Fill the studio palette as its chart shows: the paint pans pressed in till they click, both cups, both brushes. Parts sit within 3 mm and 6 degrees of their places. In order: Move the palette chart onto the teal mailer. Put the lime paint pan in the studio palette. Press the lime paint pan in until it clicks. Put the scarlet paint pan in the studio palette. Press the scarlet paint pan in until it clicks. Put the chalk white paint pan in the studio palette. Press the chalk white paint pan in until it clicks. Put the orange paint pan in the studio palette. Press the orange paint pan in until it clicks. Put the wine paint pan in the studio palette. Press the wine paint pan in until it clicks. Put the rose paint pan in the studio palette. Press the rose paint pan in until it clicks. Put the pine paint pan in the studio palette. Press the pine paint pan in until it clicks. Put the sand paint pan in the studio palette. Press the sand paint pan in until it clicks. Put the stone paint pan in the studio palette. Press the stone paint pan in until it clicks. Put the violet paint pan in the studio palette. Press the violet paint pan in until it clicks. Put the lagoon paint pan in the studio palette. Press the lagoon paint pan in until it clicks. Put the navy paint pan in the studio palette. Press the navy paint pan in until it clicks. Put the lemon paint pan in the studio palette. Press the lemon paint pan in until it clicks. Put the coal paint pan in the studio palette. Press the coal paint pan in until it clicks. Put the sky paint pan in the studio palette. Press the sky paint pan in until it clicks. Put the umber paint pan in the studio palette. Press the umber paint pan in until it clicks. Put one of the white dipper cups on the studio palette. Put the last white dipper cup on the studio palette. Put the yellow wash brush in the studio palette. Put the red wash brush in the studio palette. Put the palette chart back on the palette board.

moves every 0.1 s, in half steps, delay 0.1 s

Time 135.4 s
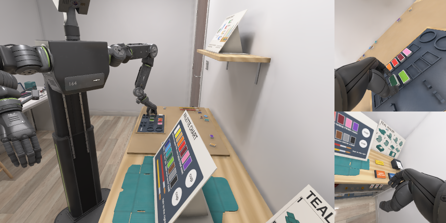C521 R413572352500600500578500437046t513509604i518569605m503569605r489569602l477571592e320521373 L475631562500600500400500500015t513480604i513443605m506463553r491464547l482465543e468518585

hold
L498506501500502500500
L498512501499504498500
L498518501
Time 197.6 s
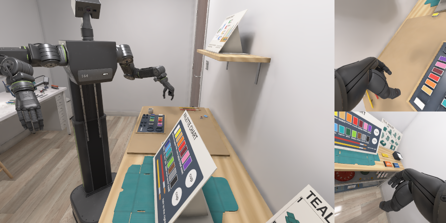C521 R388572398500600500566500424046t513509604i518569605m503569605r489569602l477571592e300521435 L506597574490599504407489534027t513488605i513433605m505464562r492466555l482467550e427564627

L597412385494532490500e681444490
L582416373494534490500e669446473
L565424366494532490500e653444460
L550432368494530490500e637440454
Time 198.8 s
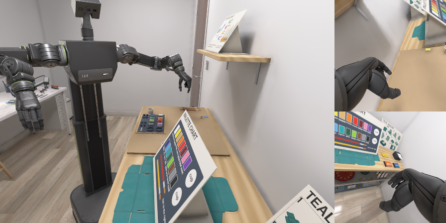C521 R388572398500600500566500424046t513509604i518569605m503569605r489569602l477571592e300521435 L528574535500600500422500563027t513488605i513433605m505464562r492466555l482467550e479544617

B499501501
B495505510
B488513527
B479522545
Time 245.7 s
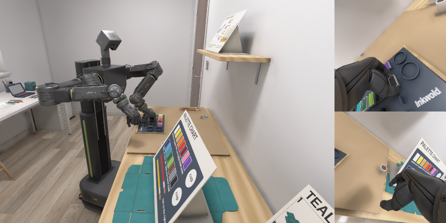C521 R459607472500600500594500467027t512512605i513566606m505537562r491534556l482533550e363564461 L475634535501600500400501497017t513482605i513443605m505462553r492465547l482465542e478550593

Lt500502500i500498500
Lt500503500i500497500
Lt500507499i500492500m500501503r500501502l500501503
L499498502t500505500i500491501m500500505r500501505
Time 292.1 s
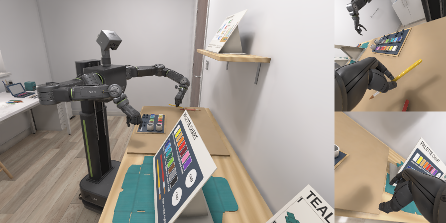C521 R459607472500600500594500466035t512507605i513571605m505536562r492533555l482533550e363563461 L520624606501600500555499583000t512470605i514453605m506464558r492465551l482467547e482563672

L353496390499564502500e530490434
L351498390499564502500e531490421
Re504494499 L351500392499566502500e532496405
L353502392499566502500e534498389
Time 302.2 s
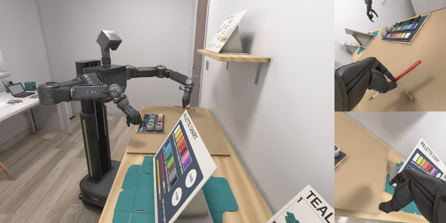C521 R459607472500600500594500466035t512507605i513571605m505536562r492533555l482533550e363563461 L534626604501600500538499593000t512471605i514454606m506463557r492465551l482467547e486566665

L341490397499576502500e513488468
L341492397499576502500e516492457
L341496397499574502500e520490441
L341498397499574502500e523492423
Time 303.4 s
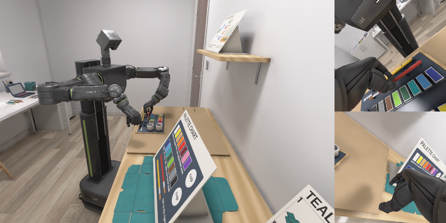C521 R459607471500600501594500466035t512507605i513571605m505536562r492533555l482533550e363562461 L467626560500600501600500503000t512471605i514454606m506463557r492465551l482467547e492563630

Le498506483
hold
L499502502
L499500502
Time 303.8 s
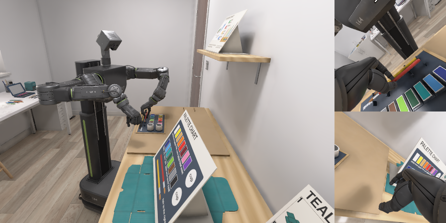C521 R459607472500600500594500466035t512507605i513571605m505536562r492533555l482533550e363563461 L464628558499600500600501499000t513471604i514454606m506463557r492465551l482466546e491564626

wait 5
L501500504
hold
hold
L499498504
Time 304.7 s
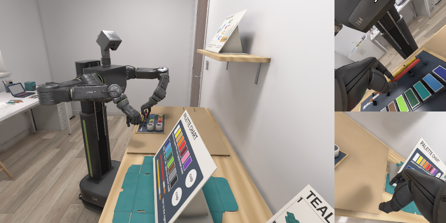C521 R459607471500600501594500466035t512507605i513571605m505537562r492533555l482533550e363563461 L464628558499600500600501500000t513471604i514454606m506463557r492465551l482466546e491564626

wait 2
L499508504
L499518504500502500500
L499526504t500495499
L499528504
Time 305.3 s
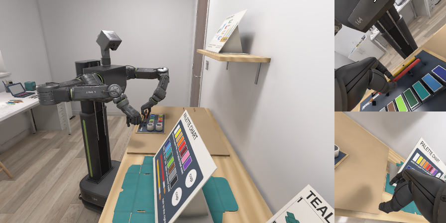C521 R459607472500600500594500466035t512507605i513571605m505536562r492533555l482533550e363563461 L464629559499600500600501499000t513471604i514454606m506463557r492465551l482466546e492565626

L497520503
L497512503
hold
hold
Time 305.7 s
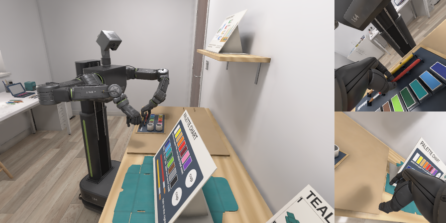C521 R459607472500600500594500466035t512507605i513571605m505536562r492533555l482533550e363563461 L464633559499600500600501499000t513471604i514454606m506463557r492465551l482466546e491567626

hold
Lt500496499i500504499
Lt500499500i500501500
Lt500501500i500499500
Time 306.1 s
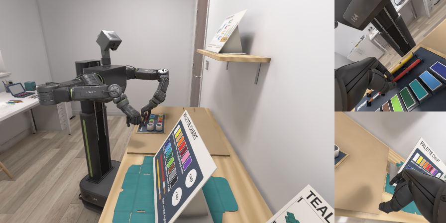C521 R459607472500600501594500466035t512507605i513571605m505536562r492533555l482533550e363563461 L464633559499600500600501499000t513471604i513454606m506463557r492465551l482466546e491567626

Lt500501500
Lt500502500i500498500
Lt500503500i500497500
Lt500504500i499496500
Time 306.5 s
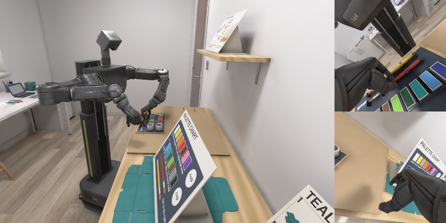C521 R459607472500600501594500466035t512507605i513571605m505537562r492533555l482533550e363563461 L464633559499600500600501499003t512473605i513452606m506463557r492465551l482466546e491567626

Lt500502500i499495500m500500502r500500502l500500501
Lt500499500m500501503l500501502
Li500498500m500501503l500501502
L499498502i500498500m500500502r500500502l500501502
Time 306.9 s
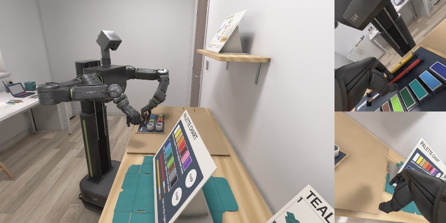C521 R459607472500600500594500466035t512507605i513571605m505536562r492533555l482533550e363563461 L464633559499600500600501499006t512475605i513449606m506463560r492465552l482467547e491567626

L499486502
L499472502i499497500
L499456504r500501501
L497446503i500499500m500500501e499460504
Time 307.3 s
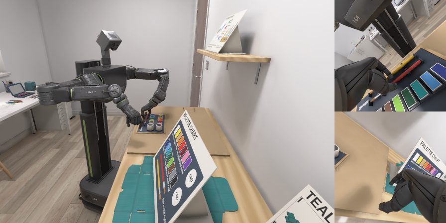C521 R459607472500600501594500466035t512507605i513571605m505536562r492533555l482533550e363563461 L464631559499600500600501499006t512474605i513447606m506463561r492465554l482467549e492566626

L497456503i500501500l500500501e498460499
Lr499500501e499474498
hold
R499498502 L499496502r500500501
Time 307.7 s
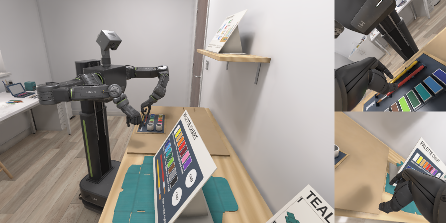C521 R459607472500600501594500466035t512507605i513571605m505536562r492533555l482533550e363563461 L464624559500600500600500499006t512474605i513447606m506463562r492466555l482467550e491561626

hold
hold
L499494502
L499488502
L499476502499500498500
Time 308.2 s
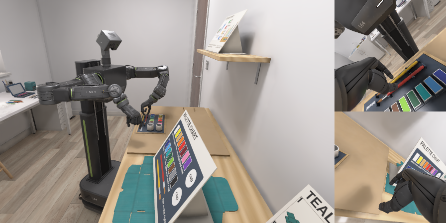C521 R459607471500600500594500466035t512507605i513571605m505536562r492533555l482533550e363563461 L464624559499600500600501499005t512474605i513448606m506463562r492466556l482467550e491561626

L499468504
L499472504
L497482503
L498492501
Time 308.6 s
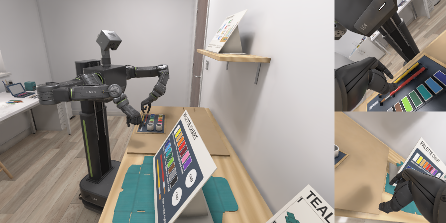C521 R459607471500600501594500466035t512507605i513571605m505536562r492533555l482533550e363563461 L464620559500600499600500499005t512474605i513448606m506463562r492466556l482467550e491559627

hold
hold
hold
hold
R499492504e502492499 L499494504e499490498
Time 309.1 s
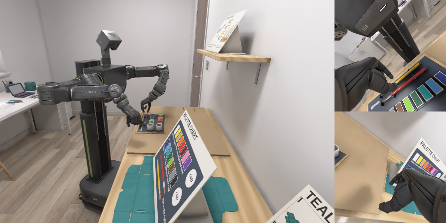C521 R459607471500600501594500466035t512507605i513571605m505536562r492533555l482533550e363563461 L464619559500600500600500499005t512474605i513448606m506463562r492466556l482467550e491558627

R499482504e502482499 L499482504e499480498
R499466504e502468499 L499468502e499466498
R498452501e502458499 L498452501e501456498
R498438501e502446499 L498438501e501446498
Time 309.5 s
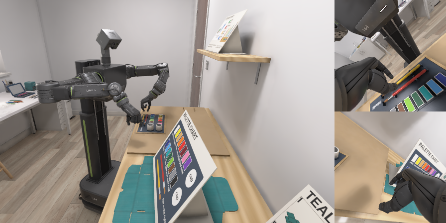C521 R459604472500600501594500466035t512507605i513571605m505536562r492533555l482533550e363561461 L464616559500600500600500499005t512474605i513448606m506463562r492466556l482467550e491556627

R498432501e502440499 L499432504e500440500
R499432504e504436499 L499432504e500438500
R499432504e504434499 L499434504e501438498
R499436504e504434499 L499436502e501438498
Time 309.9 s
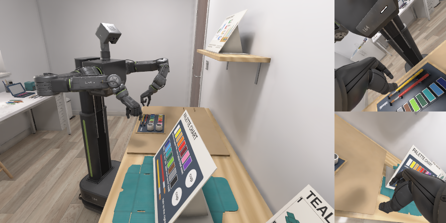C521 R459594472500600501594500466035t512507605i513571605m505536562r492533555l482533550e363552461 L464606559500600499600500499005t512474605i513448606m506463562r492466556l482467550e491547627

R499434502e502434499 L499434502e501438498
R498436501e502436499 L499436502e501438498
R498436501e502436499 L497438503e501438498
R497434503e502436499 L497436503e501438498
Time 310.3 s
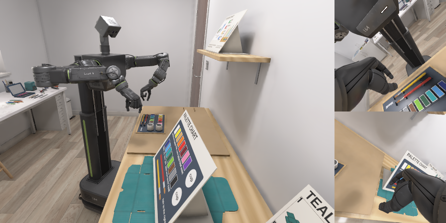C521 R459584471500600501594500466035t512507605i513571605m505536562r492533555l482533550e363542461 L464596559500600499600500499005t512474605i513448606m506463562r492466556l482467550e491537627

R499434504e504434499 L497436503e501438498
R499434504e504434499 L499436502e501438498
R499436502e504434499 L499436502e501438498
R499436502e502434499 L499436502e501438498
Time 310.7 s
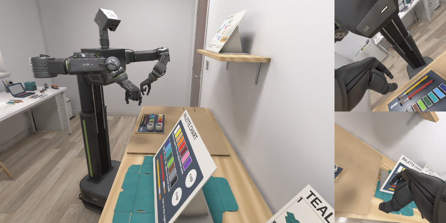C521 R459574472500600501594500466035t512507605i513571605m505536562r492533555l482533550e363532461 L464586559500600499600500499005t512474605i513448606m506463562r492466556l482467550e491527627

R498438501e502436499 L499438504e501438498
R497444503e502436499 L499444504e501442496
R497454503e502444499 L499456504e501450496
R499470504 L497470503
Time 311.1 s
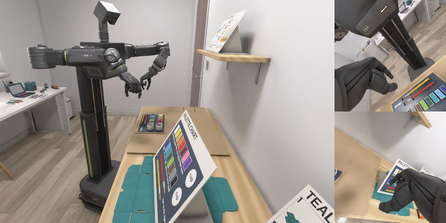C521 R459564471500600500594500466035t512507605i513571605m505536562r492533555l482533550e363522461 L464577559500600500600500499005t512474605i513448606m506463562r492466556l482467550e491517627

hold
hold
hold
L499498502
hold
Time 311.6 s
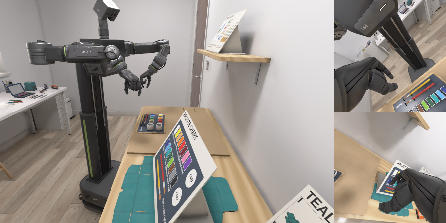C521 R459562471500600501594500466035t512507605i513571605m505536562r492533555l482533550e363518461 L464574559500600500600500499005t512474605i513448606m506463562r492466556l482467550e491513627

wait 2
B500498502
B502491507
B504481514
B505471521
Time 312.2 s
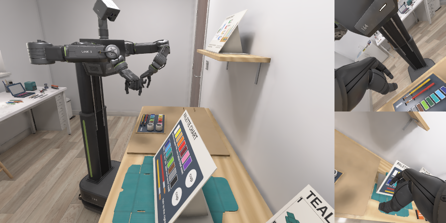C521 R460562471500600500594500467035t512507605i513571605m505536562r492533555l482533550e364518459 L464574559500600499600500499005t512474605i513448606m506463562r492466556l482467550e491513626

B507463527
B509455533
B511449538
R498498499 B511444541
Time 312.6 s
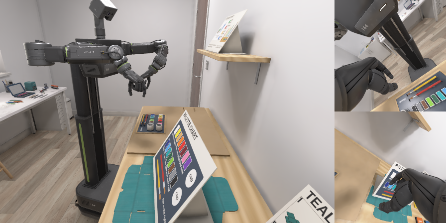C521 R466562463500600500597500474035t512507605i513571605m505536562r492533555l482533550e372518444 L464574550500600499600500507005t512474605i513448606m506463562r492466556l482467550e486513620

B512442543
B512442544
B512443543
B512446540
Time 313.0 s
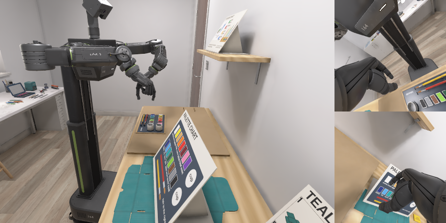C521 R478562449500600501599500486035t512507605i513571605m505536562r492533555l482533550e387518420 L466574536500600500598500519005t512474605i513448606m506463562r492466556l482467550e478513608

B511450537
B509457532
B506465526
B505474519
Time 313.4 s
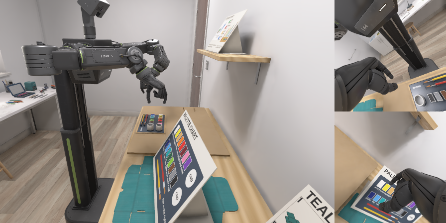C521 R491562439500600501600500497035t512507605i513571605m505537562r492533555l482533550e403518400 L469574524500600500595500530005t512474605i513448606m506463562r492466556l482467550e473513598

B503484512
hold
hold
hold
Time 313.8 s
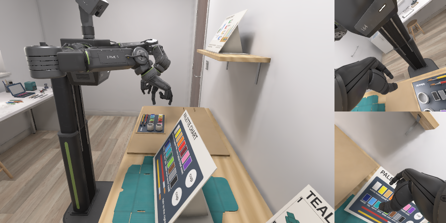C521 R495562436500600501600500501035t512507605i513571605m505536562r492533555l482533550e409518393 L470574520500600500594500534005t512474605i513448606m506463562r492466556l482467550e471513594

hold
hold
hold
hold
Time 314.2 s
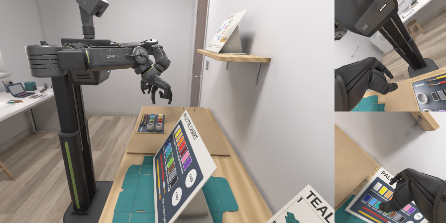C521 R495562437500600500600500501035t512507605i513571605m505536562r492533555l482533550e409518394 L470574521501600500594500534005t512474605i513448606m506463562r492466556l482467550e471513594

hold
hold
hold
hold
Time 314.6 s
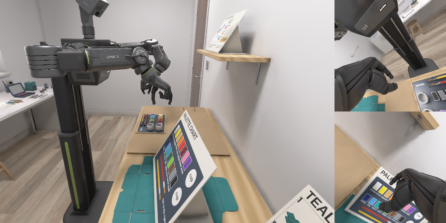C521 R495562437500600500600500501035t512507605i513571605m505536562r492533555l482533550e409518394 L470574520501600500594500534005t512474605i513448606m506463562r492466556l482467550e471513594

hold
Rm500500501
Rt500498500i500503500m500500505r500500501
Rt500493501i502509501m499505521r500498511l500499506
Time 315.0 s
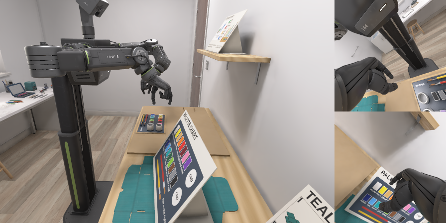C521 R495562437500600501600500501035t512507605i513571605m505536562r492533555l482533550e409518394 L470574520501600500594500534005t512474605i513448606m506463562r492466556l482467550e471513594

Rt500487499i504512500m498525537r498512536l500502524
Rt500486498i504511499m498545536r497541545l497523539
Rt500490498i503509498m499543521r497553533l494548532
Rm500528506r500543512l494549513
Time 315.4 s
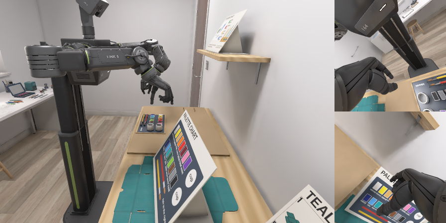C521 R495562437500600500600500501063t512495604i516583606m503558600r490544591l482535575e409518394 L470574520501600500594500534005t512474605i513448606m506463562r492466556l482467550e471513594

Rm500514500r501522500l497534496
Rr501510498l500511496
Rl500506497
Rt500504501i500497501m500500499r500501499l500499500
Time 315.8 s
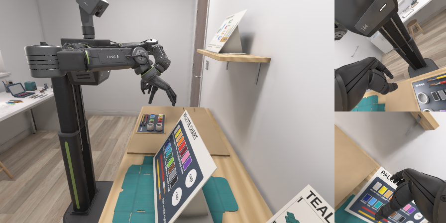C521 R495562437500600500600500501080t512490603i518589604m503588606r490588603l477584588e409518394 L470574520501600500594500534005t512474605i513448606m506463562r492466556l482467550e471513594

R515500483499494502500t500511501i500489501m500493500r500494500l500493503 L498502514500480500500
R540504459500486506500t500516501i500485501m500488500r500488500 L500504529500454500500
R571510430501480511500t500513500i500487500m500487500r500488500 L502508552500432500500e468494589
R593514409501478513500t500510500i500490500m500488500r500488500l500493502 L505512574500420500500e451490613
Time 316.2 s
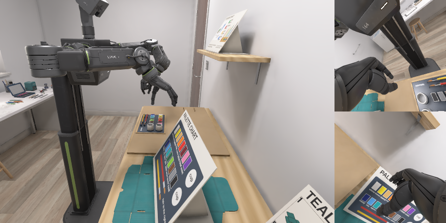C521 R497562434499600501600501504068t512500605i518578605m503582605r490584602l477580590e410517394 L470575522501600500591499541005t512474605i513448606m506463562r492466556l482467550e470513597

R607514394501476513500i500495500m500495500r500494500l500492502 L507516591500414500500e435486626
R613514387499476510500i500497500m500495500r500495500l500494501 L506518603500412500500e422492628
R611512387499476510500t500504500m500499500r500496500 L506518609498412501500e411498625
R605512394498478508500t501500500r500499500 L507518614498414501500e399498620
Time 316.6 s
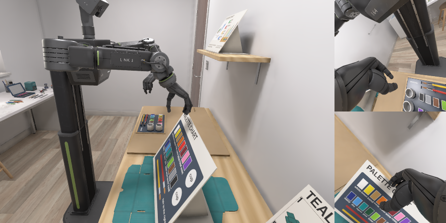C521 R512565419490599501598510517048t512509605i518569605m503572605r490573602l477571592e421513397 L471577534501600501564499577005t512474605i513448606m506463562r492466556l482467550e462511616

R591510408498480508500t500502500i500499500m500499500r500498500 L508520618500414500500
R576510425497484505500t500499500m500498500 L507522622500414500500
R551506449497488503500 L508522624500414500500e373530596
R528504474 L508522626500414500500e368542585
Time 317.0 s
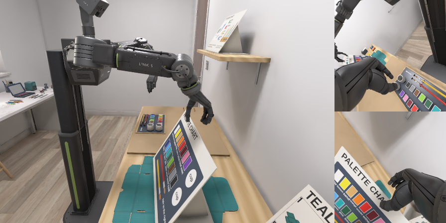C521 R528567403484599500595515528046t513511605i518568605m503570605r490570602l477571592e440513406 L473580552501600500522499598005t512474605i513448606m506463562r492466556l482467550e445511634

L507522628500412500500e360550574
L507522628500412500500
L507524628500412500500
L509524629502412501500
